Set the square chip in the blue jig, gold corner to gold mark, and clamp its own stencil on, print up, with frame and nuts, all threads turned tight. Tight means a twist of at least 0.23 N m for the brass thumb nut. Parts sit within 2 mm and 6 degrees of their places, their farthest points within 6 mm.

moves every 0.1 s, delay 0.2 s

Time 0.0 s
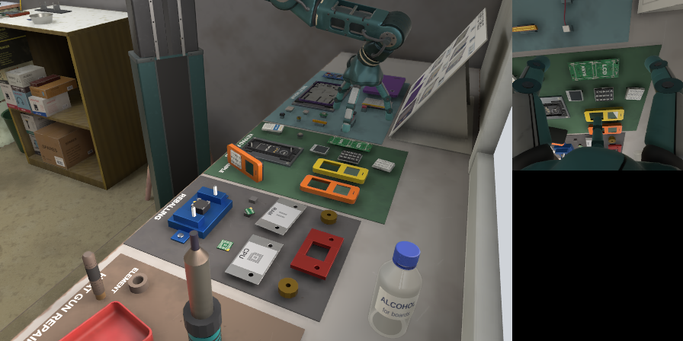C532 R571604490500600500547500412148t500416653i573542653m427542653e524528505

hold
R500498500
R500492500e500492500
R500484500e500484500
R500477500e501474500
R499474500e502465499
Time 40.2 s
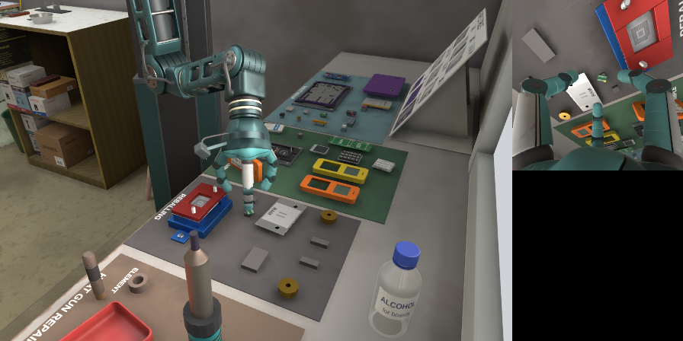C532 R504610410500600500495500600061t500462653i534520653m467519653e457568469

R553499498t500503500i496498500m503498500
R552501498t500509498i490494497m510494497
R547509498t500496502i504502503m495503503
R539516499t500497501
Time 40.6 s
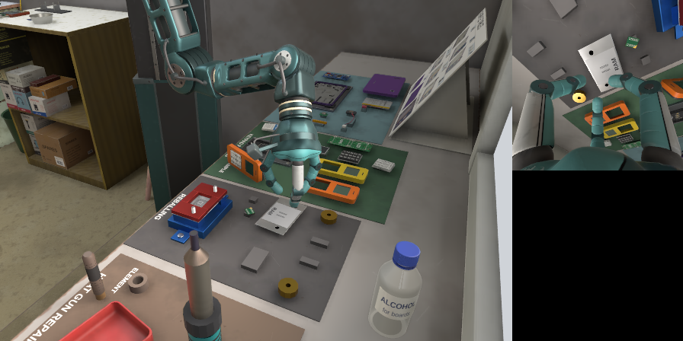C532 R527610409500600500495500600037t500472651i523513651m477513651e474563462

R524519500i505503502
R508517500
R500511500
hold
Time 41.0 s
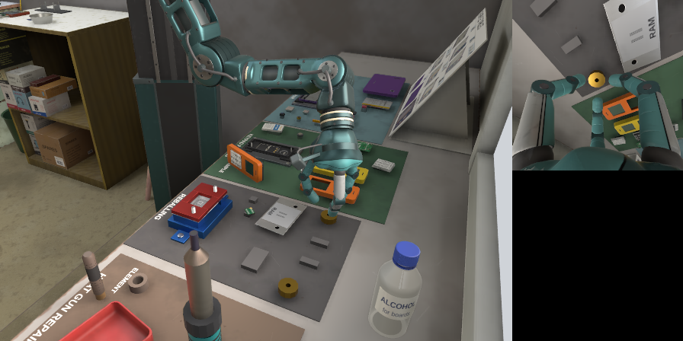C532 R541616408500600500495500600044t500469652i526515653m474515653e482558459

hold
hold
R500504501
R500508501
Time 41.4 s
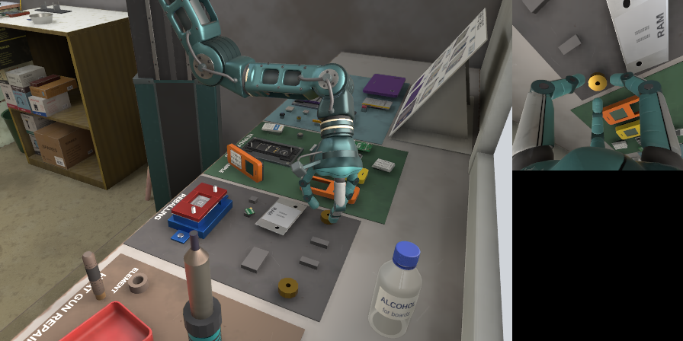C532 R540618408501600500495500600045t500469652i527515653m473515653e482559459

R500510501
R500510500
R500508500
R500506500
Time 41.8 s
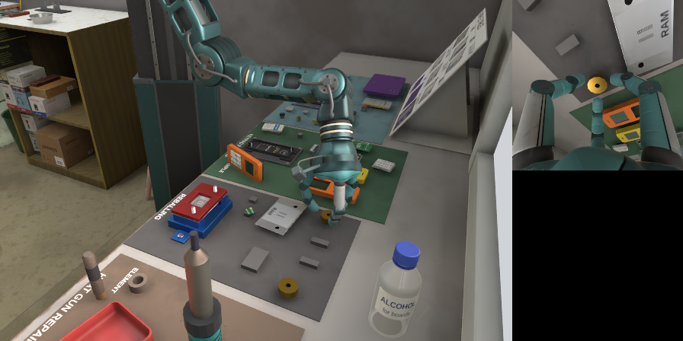C532 R540621409500600500495500600045t500469652i527515653m473515653e482558459

hold
hold
hold
Rt500505500i495497500m505497500
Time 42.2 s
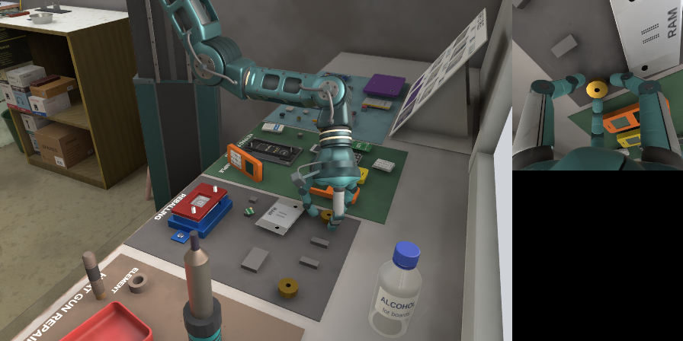C532 R541623409501600500495500600045t500469652i527515653m473515653e482558459

hold
Rt500505500m505497500
Rt500505500i495497500m505497500
Rt500505500i495497500m505497500
Rt500505500m505497500
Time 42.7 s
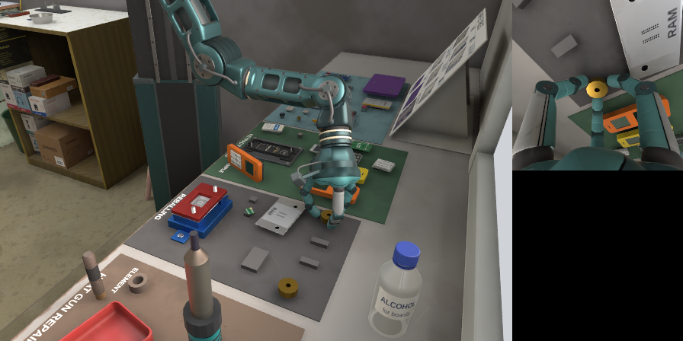C532 R541623409501600500495500600033t500475652i522513653m479512653e482558459

Rt500501500i498499499m503498499
Rt500505498i493496497m508496496
Rt500509496i488493494m512493493
Rt500510495i487492493m513492493
hold
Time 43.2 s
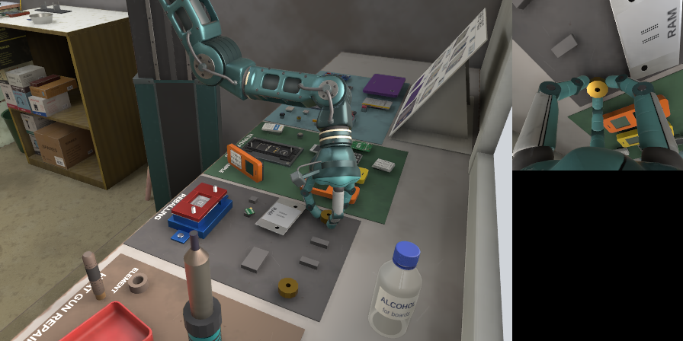C532 R540623409501600500495500600029t500477653i520511653m481511653e482558459

Ri488493494
hold
hold
hold
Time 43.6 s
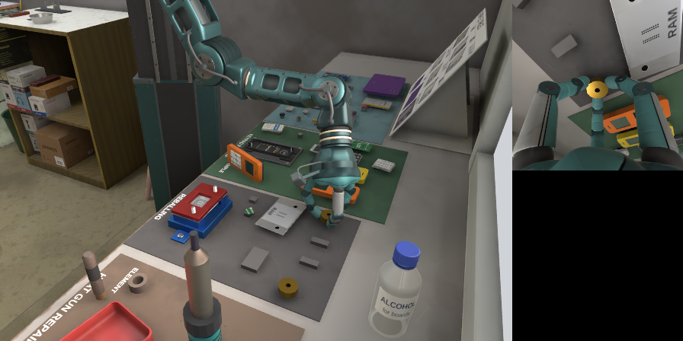C532 R540623409500600500495500600028t500477652i519511652m481511652e482558459

R500494499
R499487500
R495476501500498500500
R489468502500497500500
R475468505500496500500
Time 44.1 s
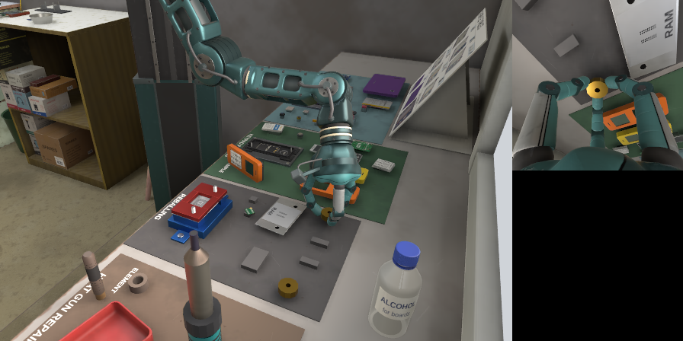C532 R540620409501600500495500600028t500477652i519511652m481511652e481559459

R460475508501496501500
R451485509501496501500
R448494509500496500500
R447499510500496500500
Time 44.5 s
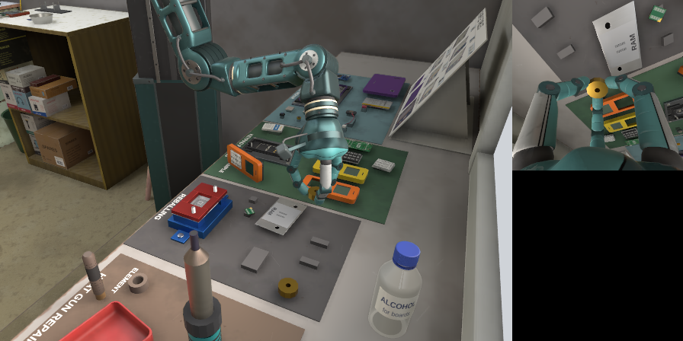C532 R528608411500600500489500599028t500477652i519511652m481511652e469565464

R448500510500496501500
R448500510500497501500
R448501510500497500500
R449501510500496500500
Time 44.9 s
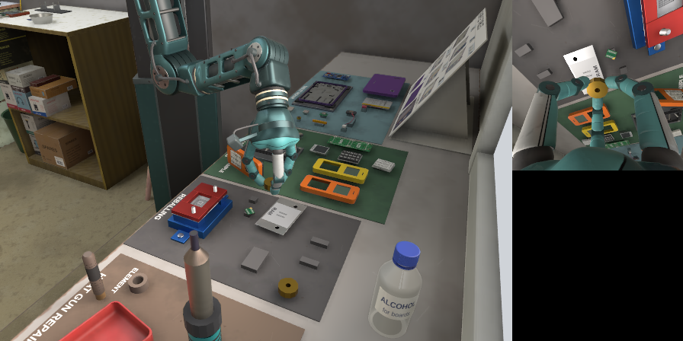C532 R506607416500600500483500599028t500477652i519511652m481511652e451569474

R453500509500497501500
R465501506500498501500
R479503504
R491503502
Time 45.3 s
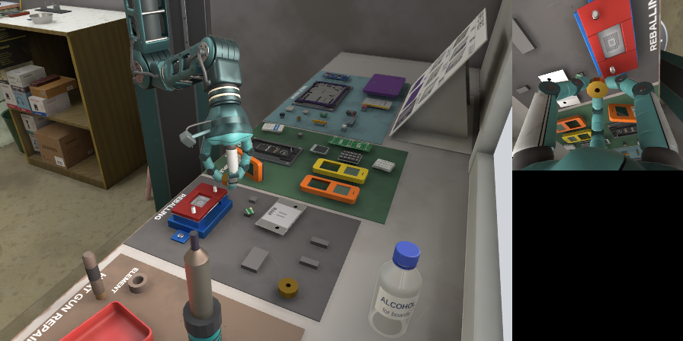C532 R485607420500600500479500598028t500477652i519511652m481511652e440569487

R498501500
hold
hold
R500502500
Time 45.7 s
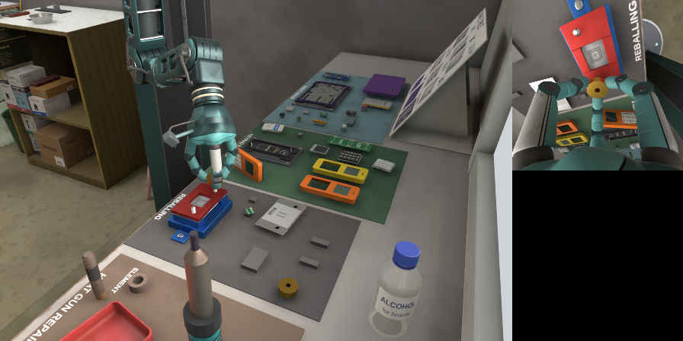C532 R482608421500600500478500598028t500477652i519511652m481511652e438569488

R500503500
R500504500
R500504500
R500505500
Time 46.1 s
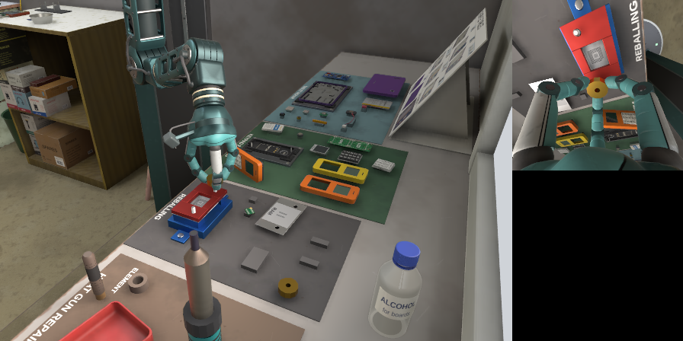C532 R482609421500600500478500598028t500477652i519511652m481511652e438569489

R500504500
R500504500
R500504500t500507498i491494496m509494496
R500503500t500502499i497498499m503498499
